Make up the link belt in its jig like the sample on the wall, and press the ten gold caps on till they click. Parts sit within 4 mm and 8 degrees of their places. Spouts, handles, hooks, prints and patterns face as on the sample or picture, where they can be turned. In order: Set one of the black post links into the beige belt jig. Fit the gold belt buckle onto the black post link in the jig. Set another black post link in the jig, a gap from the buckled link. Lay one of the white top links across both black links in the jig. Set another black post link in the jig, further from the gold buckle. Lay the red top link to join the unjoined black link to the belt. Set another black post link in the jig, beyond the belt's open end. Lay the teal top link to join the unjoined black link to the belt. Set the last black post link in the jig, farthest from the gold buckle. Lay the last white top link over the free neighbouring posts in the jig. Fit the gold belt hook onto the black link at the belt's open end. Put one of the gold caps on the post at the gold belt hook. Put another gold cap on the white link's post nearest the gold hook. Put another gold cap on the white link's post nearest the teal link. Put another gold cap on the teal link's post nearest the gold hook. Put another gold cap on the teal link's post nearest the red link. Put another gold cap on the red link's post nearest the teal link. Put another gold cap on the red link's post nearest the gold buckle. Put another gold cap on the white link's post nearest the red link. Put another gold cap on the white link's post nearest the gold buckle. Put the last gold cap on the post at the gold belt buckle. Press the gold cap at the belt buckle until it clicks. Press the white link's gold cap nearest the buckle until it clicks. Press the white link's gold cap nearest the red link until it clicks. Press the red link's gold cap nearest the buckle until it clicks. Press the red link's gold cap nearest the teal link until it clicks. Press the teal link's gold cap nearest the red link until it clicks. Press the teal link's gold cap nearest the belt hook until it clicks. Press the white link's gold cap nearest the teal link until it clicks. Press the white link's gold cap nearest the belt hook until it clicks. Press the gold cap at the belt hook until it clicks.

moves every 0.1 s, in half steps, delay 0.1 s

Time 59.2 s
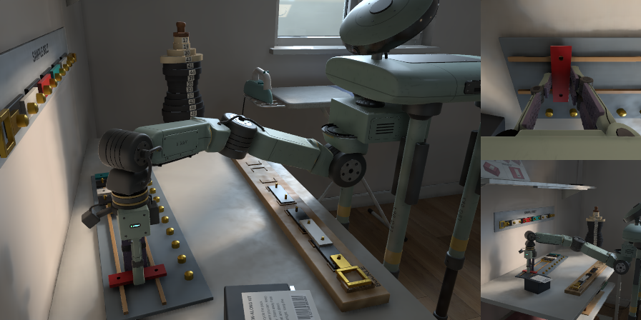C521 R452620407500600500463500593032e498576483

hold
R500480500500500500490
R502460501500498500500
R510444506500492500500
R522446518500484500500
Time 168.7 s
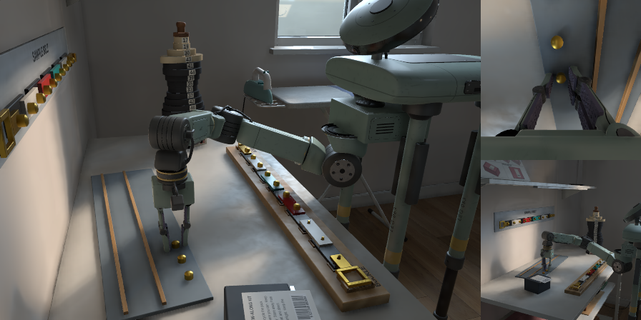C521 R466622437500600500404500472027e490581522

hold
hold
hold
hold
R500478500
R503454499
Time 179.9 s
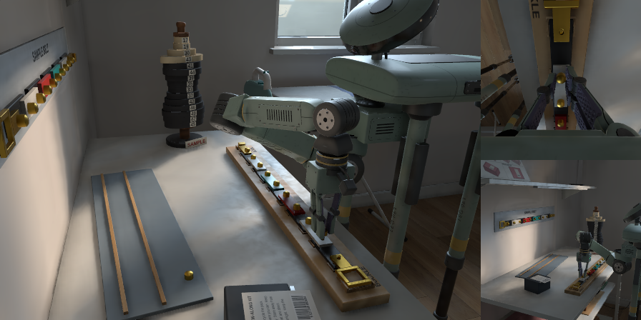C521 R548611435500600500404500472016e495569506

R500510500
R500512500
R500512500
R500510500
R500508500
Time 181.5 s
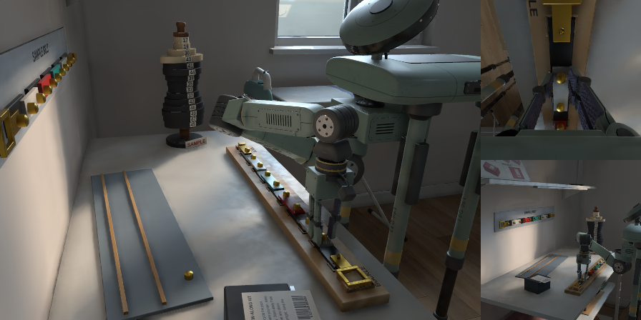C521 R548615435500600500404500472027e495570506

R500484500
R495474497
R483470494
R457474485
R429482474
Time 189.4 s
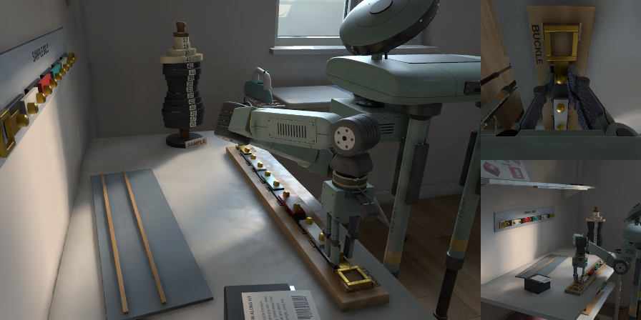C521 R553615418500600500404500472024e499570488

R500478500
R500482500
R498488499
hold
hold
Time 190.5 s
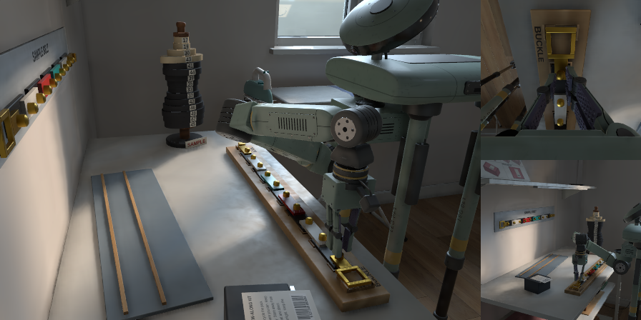C521 R553611418500600500404500472013e500568488

hold
R500504500
R500508500
R500516500
R500522500
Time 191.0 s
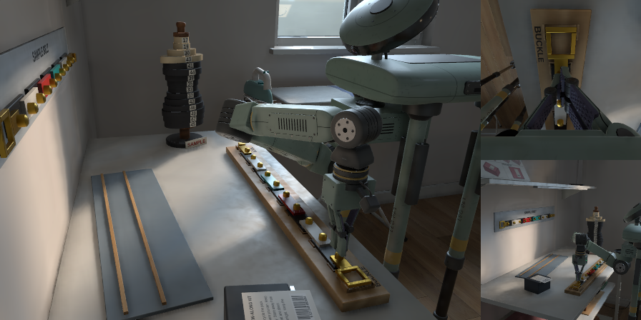C521 R553611418500600500404500472000e500568488

R500526500
R500534500
R498540499
hold
hold
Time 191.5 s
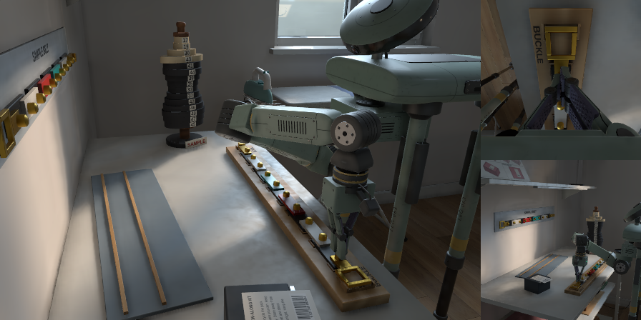C521 R553613418500600499404499472000e499569488

R498516499
R499496502
R495486511
R492480528
R482486562
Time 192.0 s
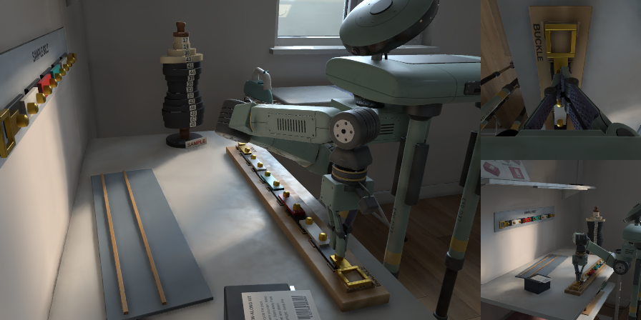C521 R553611419500600500404500472000e499569489

R477496587
R478508576
R488516546
R495522520
R499524506
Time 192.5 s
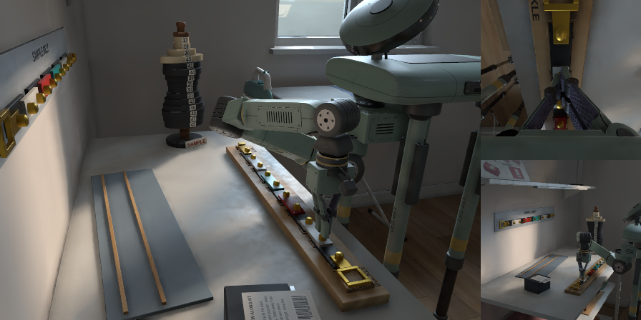C521 R548612435500600499404500472000e494570505

R500528500
R500538500
R500538500
R498534499e493520496
R498516499
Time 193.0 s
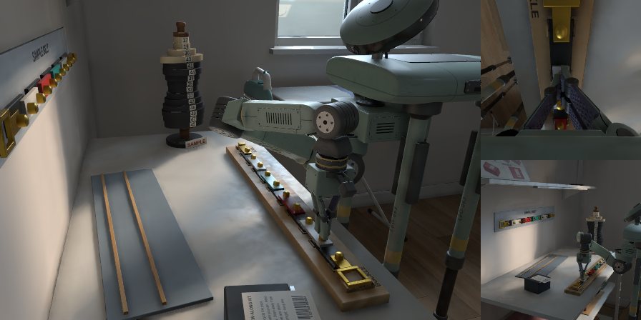C521 R548613435500600499404499472000e494571505

R499496502
R495486511
R492480528
R484486560
R477496587
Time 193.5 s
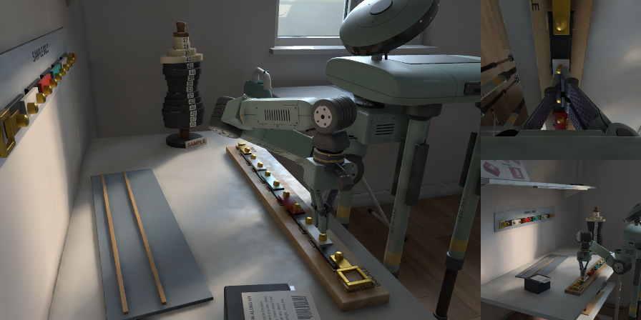C521 R547610439500600500404500472000e494571507

R479508574
R488516546
R496522518
R499524506
R500528500
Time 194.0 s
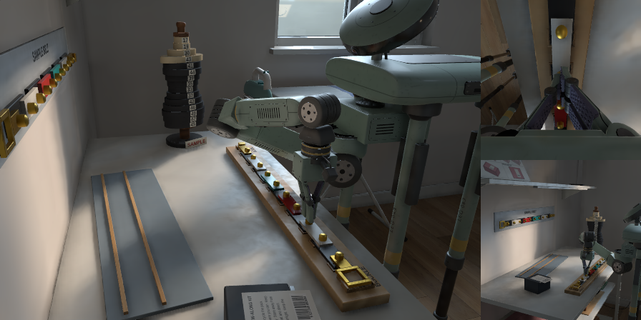C521 R543613452500600499404500472000e491576522

R500536500
R500538500
R500534500
R498502499500500500500
hold
hold
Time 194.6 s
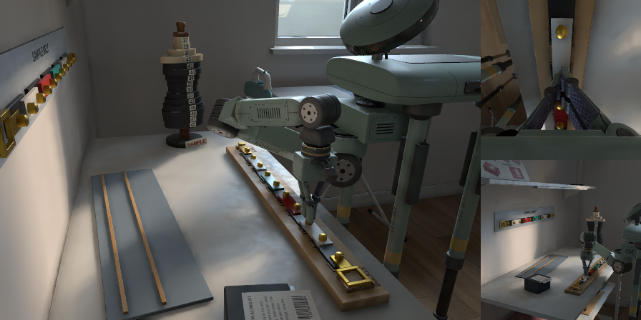C521 R543613452500600499404500472000e491576523

hold
hold
R500512500503500499500
R502520501
R502530501503500499500
R502538501
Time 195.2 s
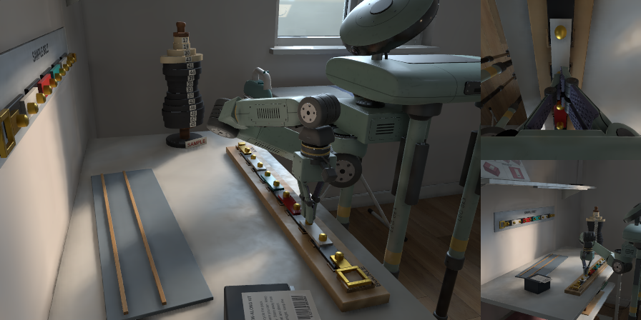C521 R543613452500600499404500472000e491576523

R502540501
hold
R498502499500500500500
hold
hold
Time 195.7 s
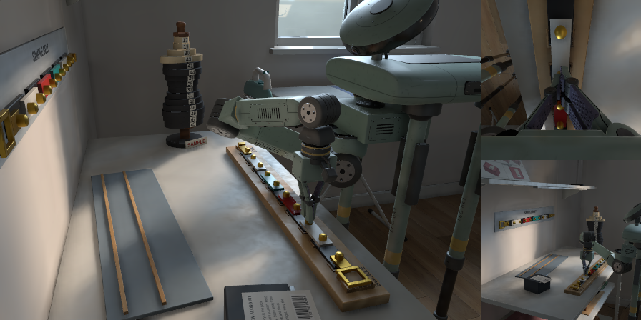C521 R543612452500600499404500473000e492576523

hold
R500504500
hold
R500500500
R500494504
R498488515503500499500
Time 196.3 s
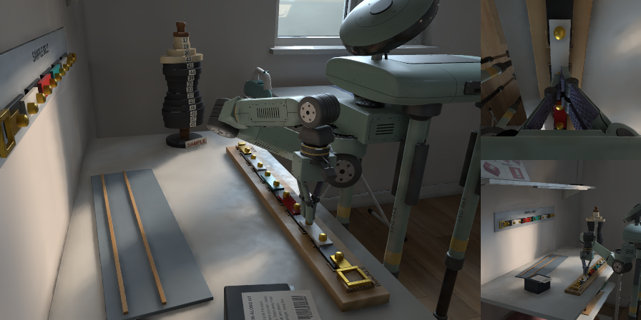C521 R543613452500600499404500473000e492576523

R491484537
R481490573e513500588
R477500589e523502618
R484510568e528494598
R490518539e525492563
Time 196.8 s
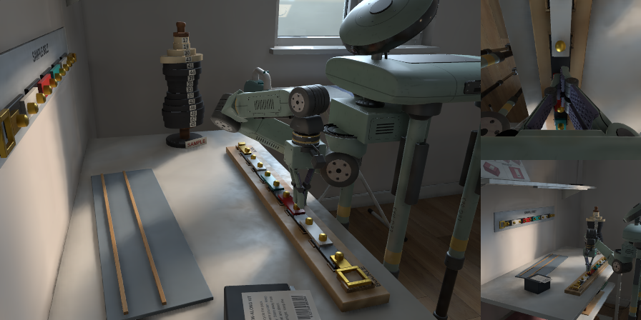C521 R539611467500600499404500473000e494576538

R496516514503500499500e512492526
R498512503
R500510500
hold
hold
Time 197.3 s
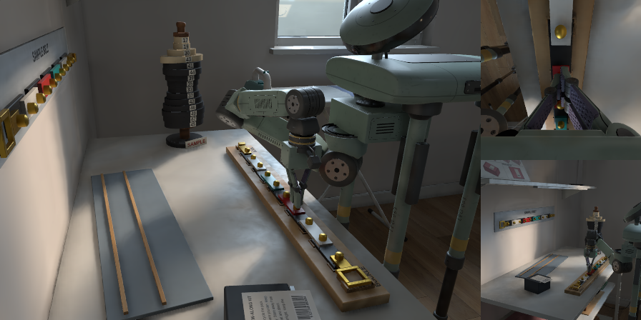C521 R538612470500600500404500473000e497575547

R500518500
R500526500
R500532500
R499536502
R499538502
hold
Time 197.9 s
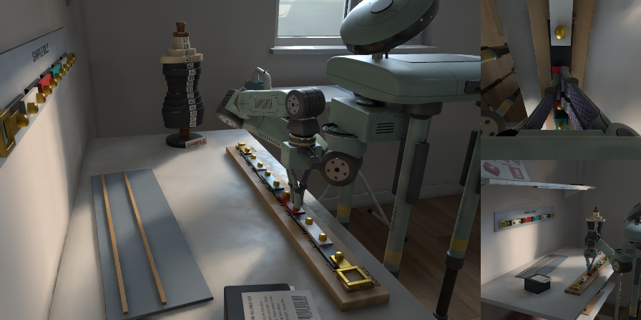C521 R538613470500600499404500473000e497575547

hold
R499518502
R498500503
R497490512
R492484528
R484486560e527514571
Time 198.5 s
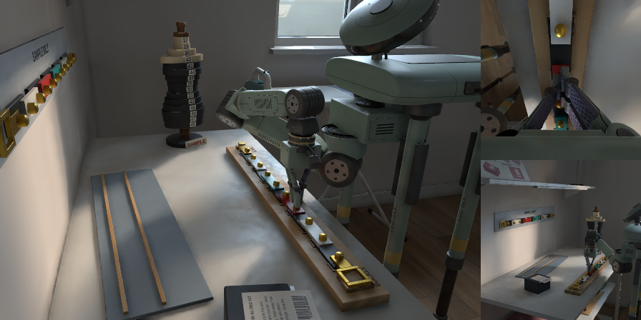C521 R538612471500600500404501473000e497575547

R478496585e557510613
R481508575e564502608
R489516545e544504565
R494522517e523502531
R499526506e514498516
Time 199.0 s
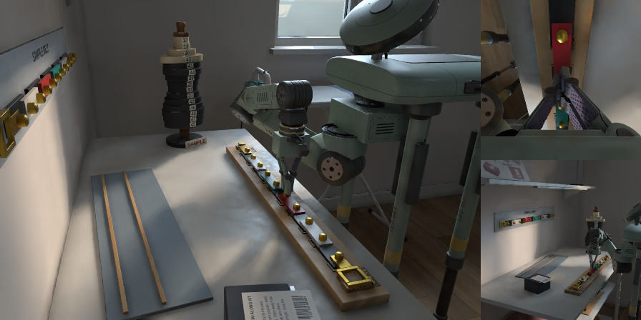C521 R534612486500600500404500473000e508578569

R499530502e513492513
R499536502e513494513
R499538502e509502508
hold
hold
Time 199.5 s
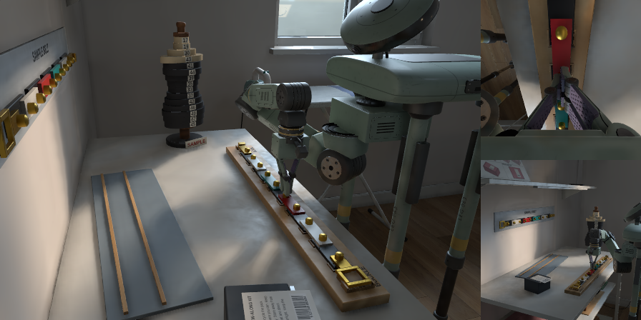C521 R534613487500600499404500473000e512575572

hold
R499518502
R500500504
R496490514
R491484530e517508525
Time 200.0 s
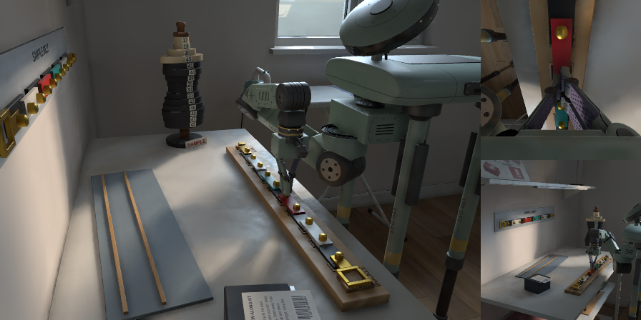C521 R533612487500600500404500473000e512575572

R482486559e559510565
R475496586e600512593
R478508576e602508582
R489516545e572498547
R494522517e534500521
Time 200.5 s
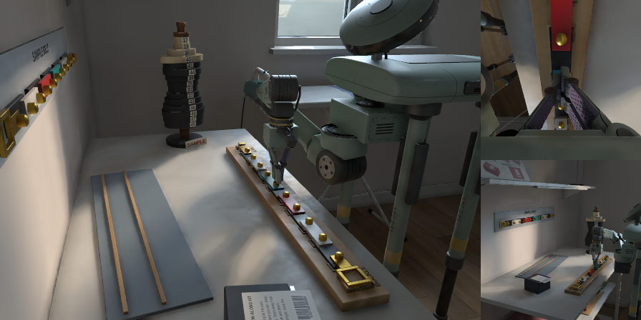C521 R529611503501600500404500473000e529578588

R497524505e511504509
R499530502
R499536502
R499538502
hold
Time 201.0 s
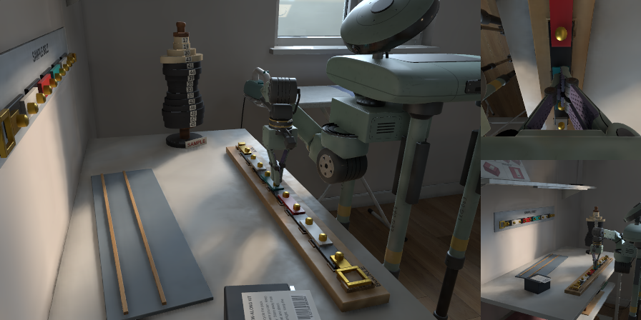C521 R529613504500600499404499473000e533578591

hold
R498518503
R498500503
R496490514
R491484530e536496518
R482488559e586496540
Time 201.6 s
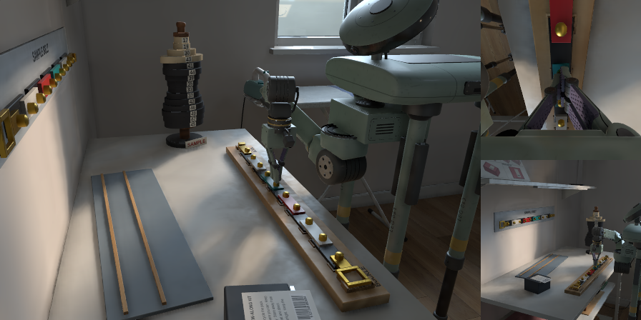C521 R528612506500600500404500473000e534578591

R473496585e621498547
R478506573e607500536
R487514544e574492518
R496522518e545490507
R499526506e527492503
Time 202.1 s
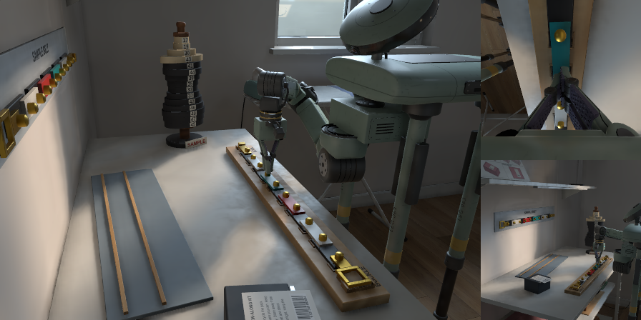C521 R523612521501600500404501473000e557578600

R500530500e513498501
R500536500
R500538500
R497502501500500500500
hold
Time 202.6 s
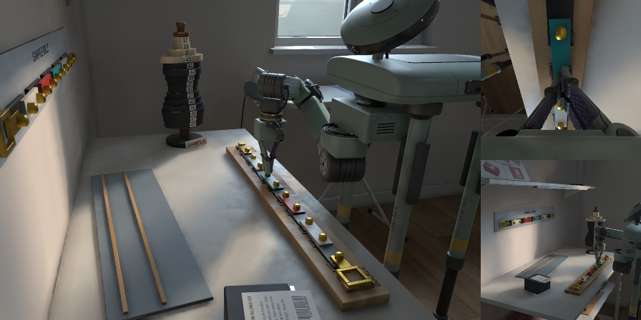C521 R523613521500600500404499473000e561576600

hold
hold
R501504498
hold
hold
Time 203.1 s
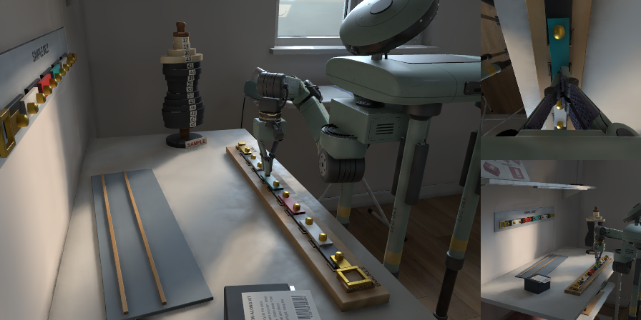C521 R523613521499600500404499473000e560576600

R504504498501500498500
R506510499
R506520499
R506524499
hold
hold
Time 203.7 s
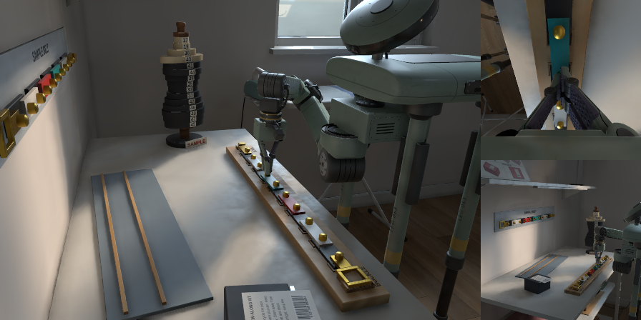C521 R523613521499600500404499473000e560576600

R504510498
R504498500
R501490510e509498501
R496484526e523502505
R484486560e561500508
R475496586e593498509
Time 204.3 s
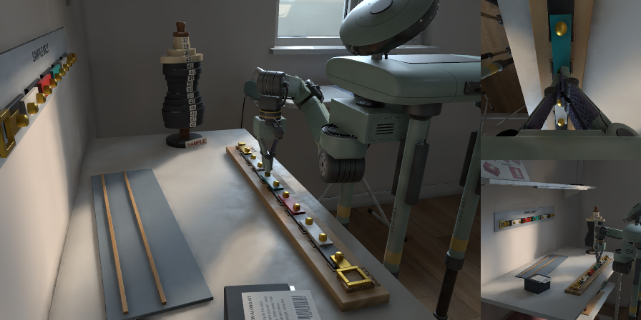C521 R523611524500600500404500473000e562576600

R479506574e571502504
R488516546e536510503
R493522519
R499524506
R499530502
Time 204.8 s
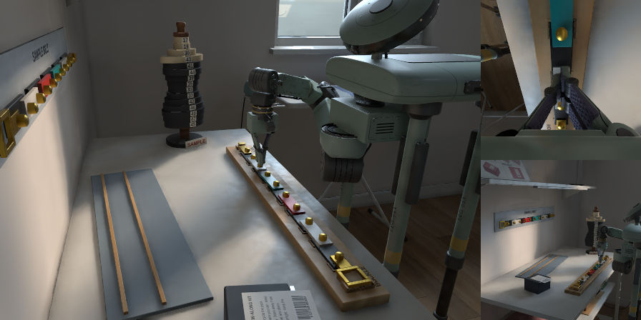C521 R518612538500600499404500473000e576578602

R499536502501500498500
R499538502
hold
hold
R499518502
R500500504e500494496
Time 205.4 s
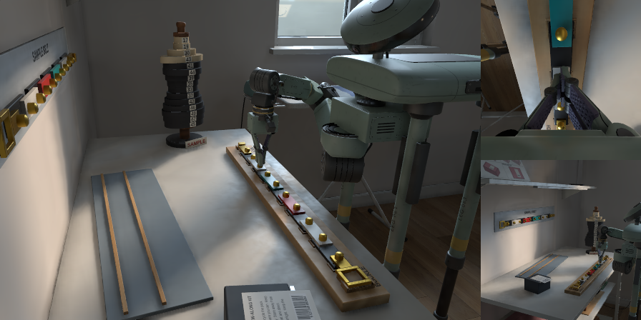C521 R518613538499600500404499473000e576578603

R496490514e517480492
R491484530e532472490
R484486560e539488494
R476496584e548496495
R479508574e538500496
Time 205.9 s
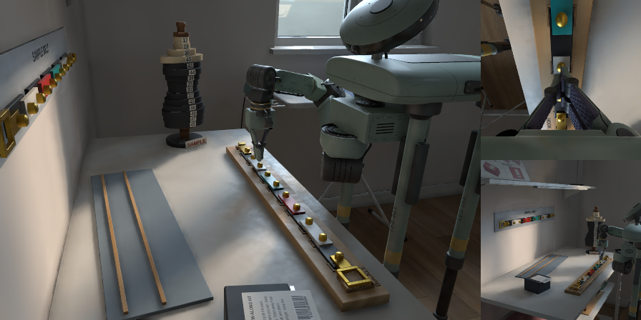C521 R516610545501600500404501473000e582575601

R489514545e522504499
R496522518e508510503
R499526506
R499530502
R499536502
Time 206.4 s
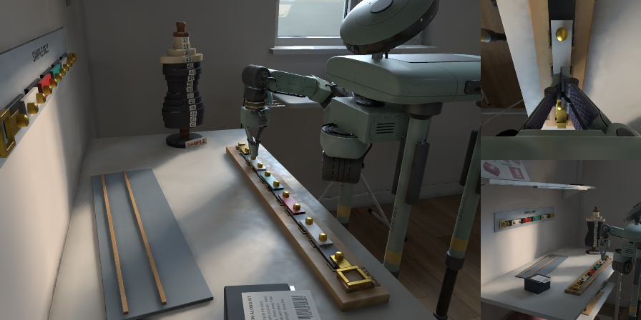C521 R514613556500600499404500473000e587576601

R499538502
hold
R497502501500500500500
hold
R497504501
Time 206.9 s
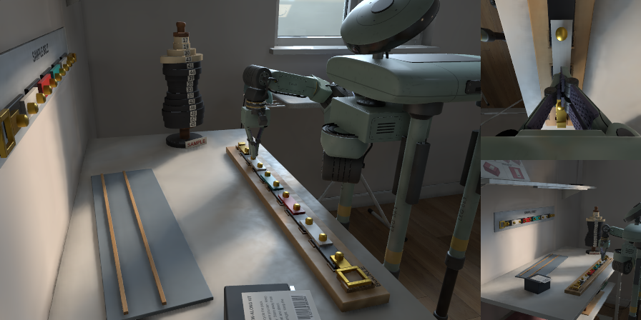C521 R513613556499600500404499473000e588577601

hold
hold
R501502498
R500498500499500497500
R498490511
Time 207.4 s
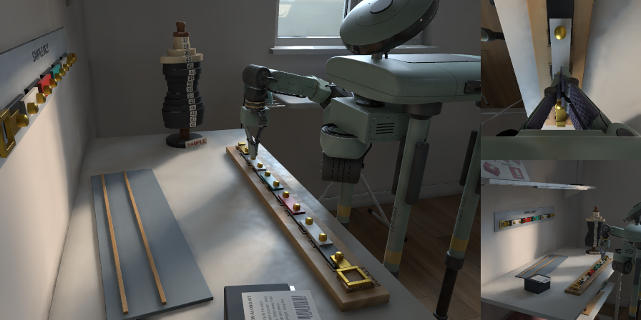C521 R513613556499600500404499473000e588577601

R493484526
R484488560e508508503
R477498587e508516505
R479508574
R489516545
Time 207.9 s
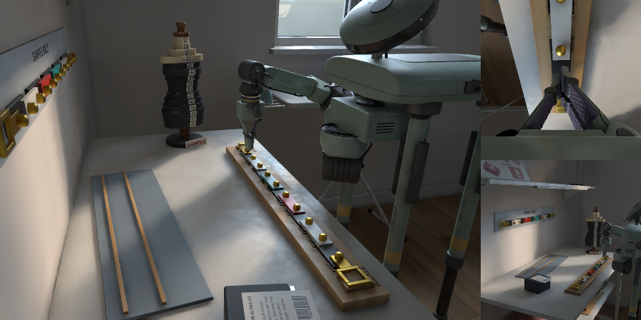C521 R509611569500600499404500473000e588578602

R496522518
R499524506
R499530502
R500538500
hold
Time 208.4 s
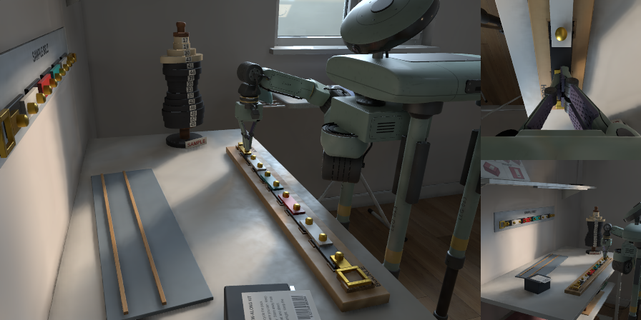C521 R509613573499600500404499473000e589581603

R499538502500500496500
R497504501498500499500
hold
hold
R500504500
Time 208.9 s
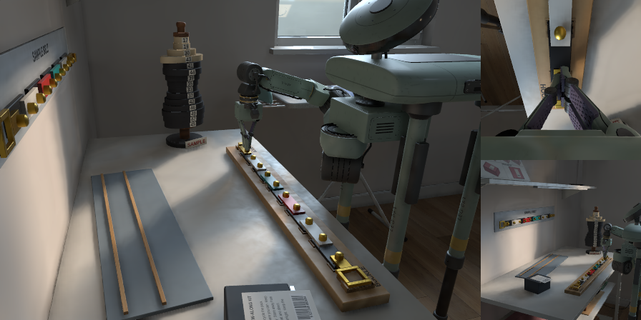C521 R508613573499600499404499473000e589582603

hold
R500502500
R502496501501500498500
R502492501501500498527
hold
hold
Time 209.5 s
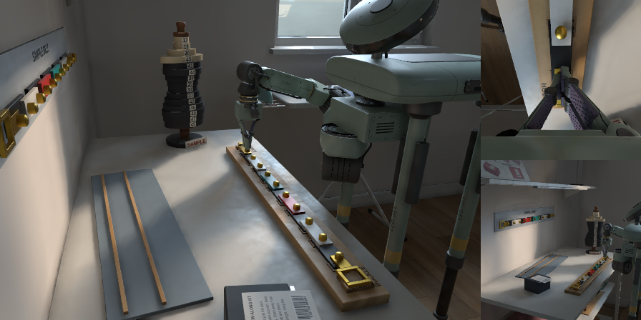C521 R508612573500600499404500473000e588581603

R501500498
hold
hold
R500504500
R500514500
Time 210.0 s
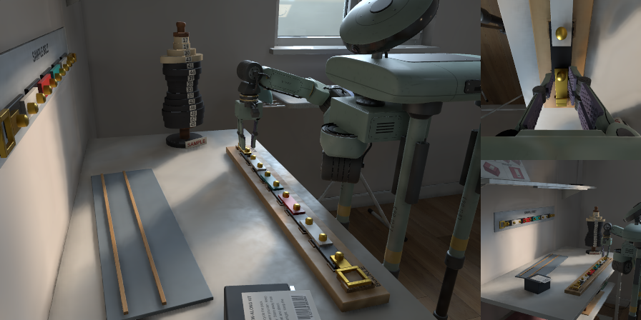C521 R508612573500600500404500473027e588581602

R500520500
R500518500501500498500
R500512500
hold
hold
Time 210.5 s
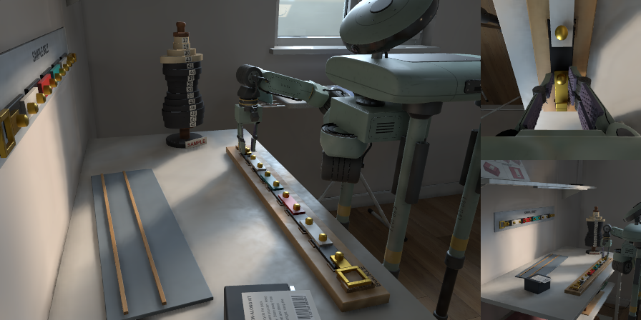C521 R508615573501600500404501473027e588582603

R500500500500500500488
hold
hold
hold
hold
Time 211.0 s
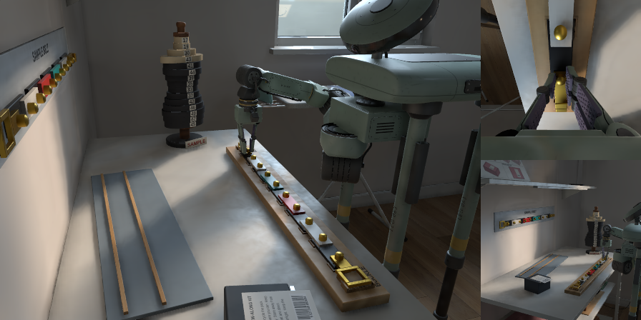C521 R508615573500600500404500473017e588583603

hold
R500496500500500500497
R500494500
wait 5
R502502501
R502504501500500500510
